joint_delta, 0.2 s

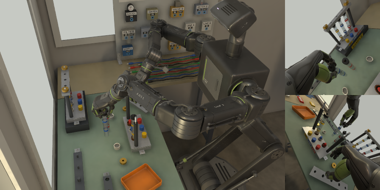R joints 86 64 -89 137 -122 62 -129, 393 -153 98, 3 2 -100, 87 50 4, 51, tips 14 14 124, 24 79 125, 7 80 126, -10 41 66, -21 39 59. L joints 100 20 -96 85 69 -62 53, 584 -5 156, 3 -1 -100, -94 35 -3, 14, tips 15 -31 123, 24 -60 125, 7 -61 124, -10 -42 56, -22 -42 51. Torso joints 365. Base. Camera 625 874 959, -18 -76 -63, -97 24 0

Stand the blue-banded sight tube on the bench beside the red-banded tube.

R501500501501501501500501t500499500i500500500m500500500r500500500l500500500 L475486495460485526483486t501488497i499507498m500506498r500501501l500500500 B500500500
